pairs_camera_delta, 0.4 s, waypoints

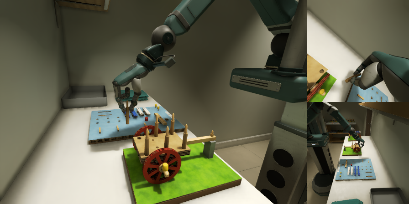R -83 17 478, -4 95 30, -96 5 -28, 1, tips 16 34 124, 16 57 126, 6 45 63. Base. Camera 326, 5 -95 -30

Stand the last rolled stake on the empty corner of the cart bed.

position x=+42 y=+7 z=-67 rotation rx=+0.0 ry=-6.4 rz=-2.3 grip=-1 thumb thumb_x=+1 thumb_y=+6 thumb_z=-2 index index_x=+1 index_y=-7 index_z=-2 middle middle_x=+0 middle_y=+0 middle_z=+0 | base forward=+0 left=+0 turn_left=+0.0
